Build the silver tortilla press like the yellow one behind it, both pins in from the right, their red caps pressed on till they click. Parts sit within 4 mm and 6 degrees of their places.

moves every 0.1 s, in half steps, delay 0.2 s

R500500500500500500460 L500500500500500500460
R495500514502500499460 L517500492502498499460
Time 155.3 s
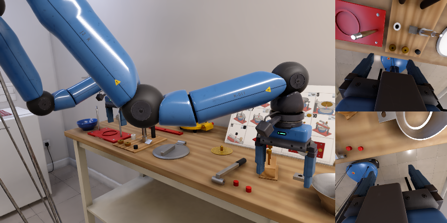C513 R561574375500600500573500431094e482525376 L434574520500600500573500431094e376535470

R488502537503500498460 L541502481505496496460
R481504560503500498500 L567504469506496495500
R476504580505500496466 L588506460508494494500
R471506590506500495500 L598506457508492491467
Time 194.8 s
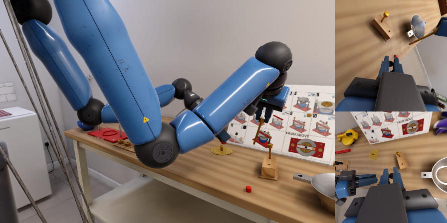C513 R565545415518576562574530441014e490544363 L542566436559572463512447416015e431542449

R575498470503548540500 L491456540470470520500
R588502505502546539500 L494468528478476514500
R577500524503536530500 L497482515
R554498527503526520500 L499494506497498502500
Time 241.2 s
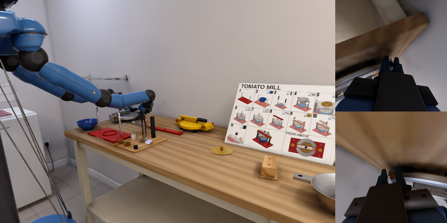C513 R452595651472567569429534439024e410547556 L432594674576558472563445555015e331549635

hold
hold
hold
R498498501
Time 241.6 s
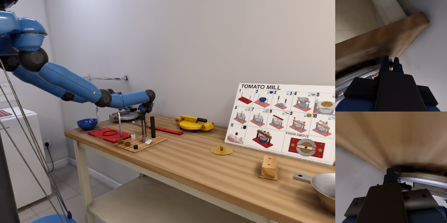C513 R452595651472567569429534439000e410547556 L432594674576558472563445555015e331549635

R495498504
R493500508
hold
hold
hold
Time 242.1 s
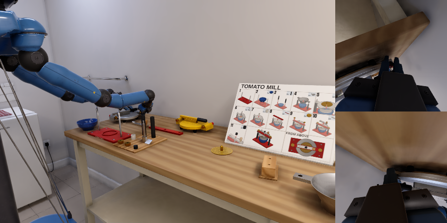C513 R451595652472567569429534439000e409547557 L432594674576558472563445555015e331549635

L503500498
L508500494501500502500
L508500491
R500498500 L509500488
L509500488
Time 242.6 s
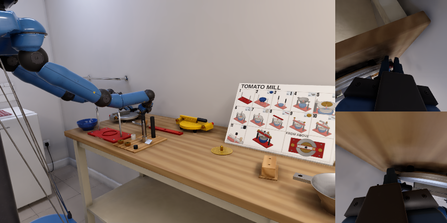C513 R451595652472567569429534439000e409547557 L433594673576559472563445554015e332548635

R498498501 L510498487
R495500506 L512498486
R491502512 L512498486
R488502514 L512498483
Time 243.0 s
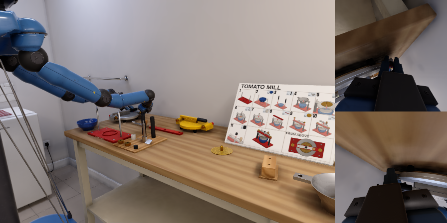C513 R451594652472567569429534439000e409547557 L435594671576559472563445554015e333549633

R482502516 L514500479
hold
hold
R482500516 L512500480499504498500
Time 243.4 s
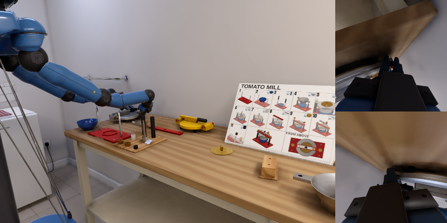C513 R452595652473567569428534439000e409547557 L436594671576560473563445555015e333550632

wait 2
R479500519 L514500479
L516500478
R478500520
L516502478
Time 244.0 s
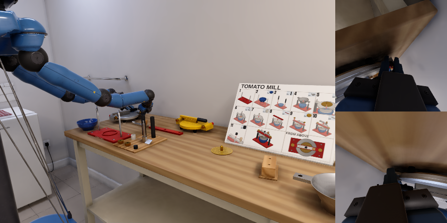C513 R452595652474568569428534439000e409547558 L436594671576560474563444554015e333550632

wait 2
R486496508 L507502487496502498500
R493494498 L499502496494500499510
R496498498 L499502498494500499509
hold
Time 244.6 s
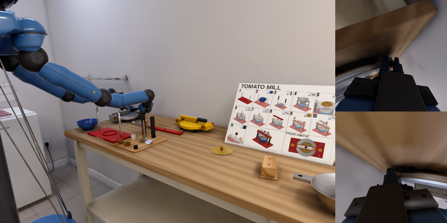C513 R451595652473567569429534439000e409547557 L436594670576559473563445555015e333550633

R500498500
hold
hold
L498500501
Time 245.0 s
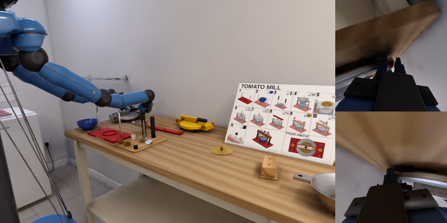C513 R451594652472567569429534439000e409547557 L436594670576558472563446556024e333549633

L492500509
L487498515
L485498517502502499500
L487500515504502499500
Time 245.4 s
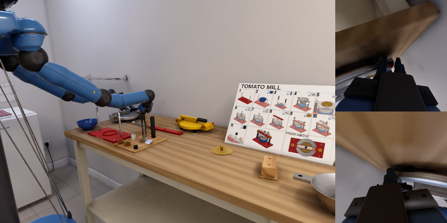C513 R451594652472566569429534439000e409547557 L435594672576558472563446556024e332549634

L490500510
L497498502
hold
L502500499500500500476
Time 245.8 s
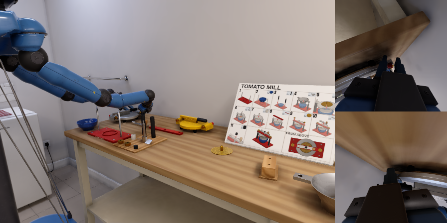C513 R451594652472567569429534439000e409547557 L432594674576559472563444554024e331549635

L500500500
hold
hold
hold
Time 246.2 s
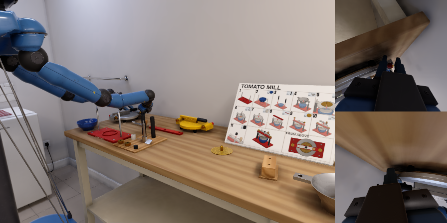C513 R451595652472567569429534439000e409547557 L433594674576559472563444554014e332549635

hold
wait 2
L504500495
R498500501 L505502491
R494500505 L509500488
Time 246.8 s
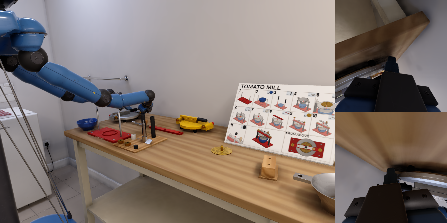C513 R451595652472567569429534439000e409547557 L433594674576559472563444554000e332549635

R490500510 L511498489
R487502515 L512498486
R483502518 L515500481
R481500518 L514500479
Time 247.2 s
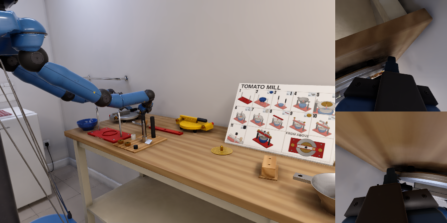C513 R451595652473567569428534439000e409547557 L434595673576559473563444555000e332549634

hold
hold
R488498507 L504500489
R494496499 L496498498
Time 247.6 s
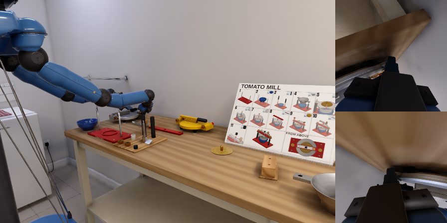C513 R452595652473568569428534439000e409547557 L434594673576560474562444555000e332549634

R498496497 L494498505
L493498508500500500526
hold
hold
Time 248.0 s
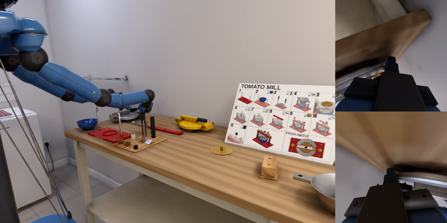C513 R451594652472567569429534439000e409547557 L433594674576559473563444554000e332549635

hold
hold
hold
hold
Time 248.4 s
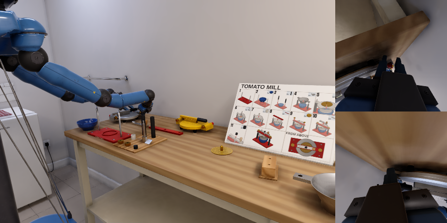C513 R451594652472567569429534439000e409547557 L433594674576559473563444554026e331549635

L505500491
L514500482
L514498482
L510498490
L505500494
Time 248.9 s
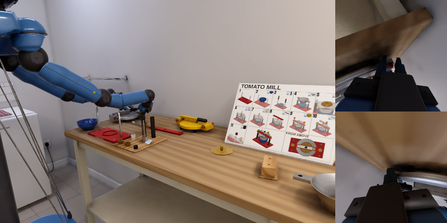C513 R451594652472567569429534439000e409547557 L435594672576559473563444554026e332550633

hold
hold
L500498500500500500474
hold
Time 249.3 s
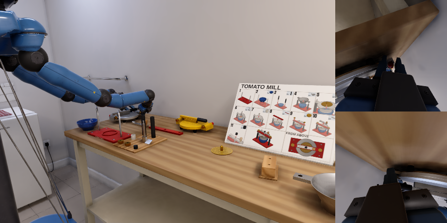C513 R451594652472567569429534439000e409547557 L436594671576559473563444554026e333550633

hold
hold
hold
hold
hold
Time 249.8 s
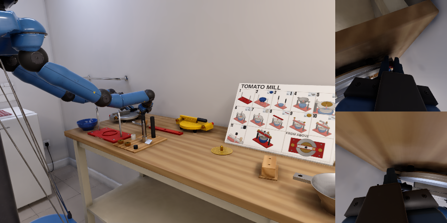C513 R451594652472567569429534439000e409547557 L436594671576559473563444554015e333549633

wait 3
R505500494 L498500501
R510500487 L497500502
R509498488
L497500502
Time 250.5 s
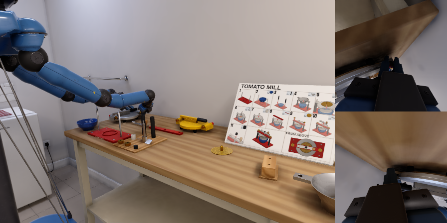C513 R453594650472567569429534439000e410547556 L436594671576559473563444554015e333549633

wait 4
R498498501
hold
hold
R498500501
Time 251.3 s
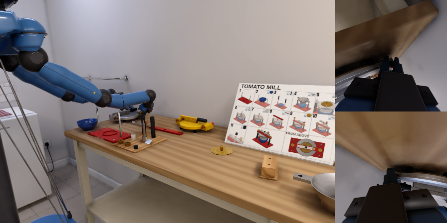C513 R453594650472566569429534439000e410547556 L436594671576559473563444554015e333549633

hold
R500494500 L497500502500500500511
R504476495
R510454487500500500540
R514438476500500500540
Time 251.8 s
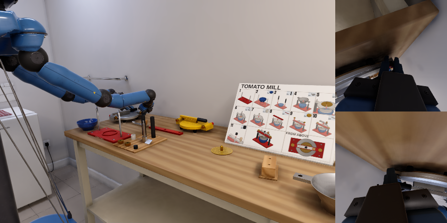C513 R453592650472566569429534439000e410547556 L436594671576559472563444554015e333549633

R516426465500500500540
R516420455500500500540
R515420451500500500540
R511434459500500500540
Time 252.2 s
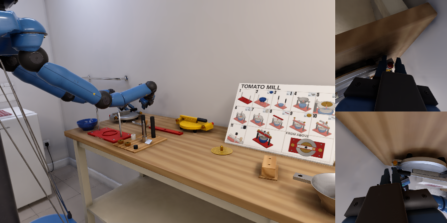C513 R457576642472567569429534439024e411549552 L435595671576559473563444554026e333549633

R508452471500498500531 L498496501
R503476485 L492478509
R500492497 L485456517500500500540
L478438520500500500540
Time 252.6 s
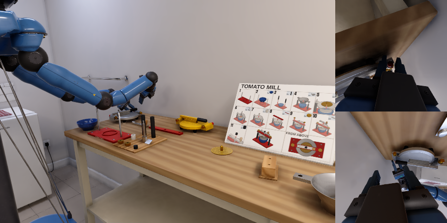C513 R459566635472567569429534439070e413549549 L435592672576559473563444554026e332550633

L467426523500500500540
L457420523500500500540
L453420521500500500527
L461432518
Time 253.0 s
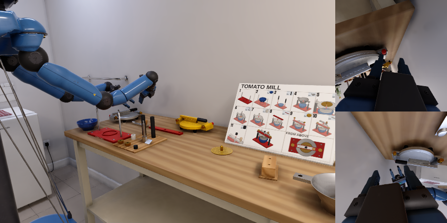C513 R459566636472567569429534438070e413549550 L428577677576559473563444554057e328551635

L471452512
L486474505
hold
hold
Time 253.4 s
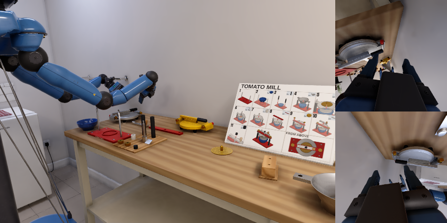C513 R459566636472567569429534438070e413549550 L421566680576559473563444554070e326552637

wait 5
R502500499
hold
R500498497
hold
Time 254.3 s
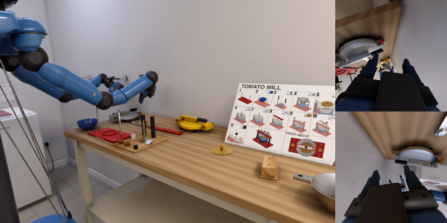C513 R459566635472567569429534438070e413549549 L421566680576559473563444554070e326551637

hold
hold
hold
hold
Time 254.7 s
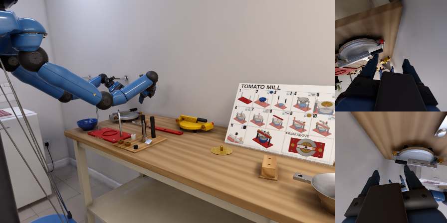C513 R459565635472567569429534438070e413549549 L421566680576559473563444554070e326551637

hold
hold
hold
hold
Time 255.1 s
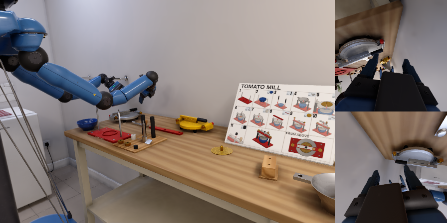C513 R459566635472567569429534438070e413549549 L421566680576559473563444554070e326551637

hold
hold
hold
hold
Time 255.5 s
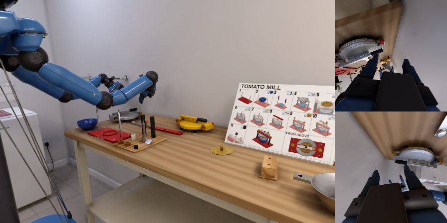C513 R459566635472567569429534438070e413549549 L421566680576559473563444554070e326551637

done
